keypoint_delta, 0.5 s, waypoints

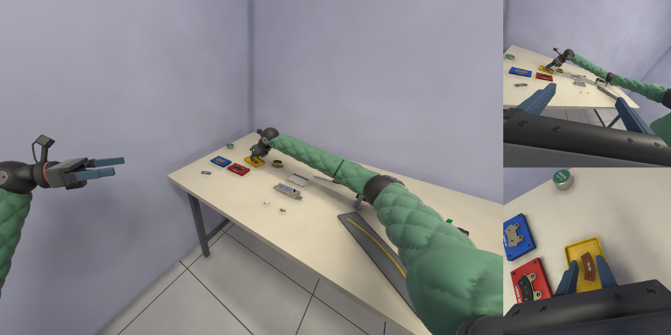R 20 517 907, -34 81 48, 81 0 58, 33. L -390 277 432, 91 7 40, 41 -25 -88, 110. Camera 1353, 0 55 84, 100 0 0

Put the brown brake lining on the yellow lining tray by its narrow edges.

R524405466471500480530500522 L500500499500499501500499501
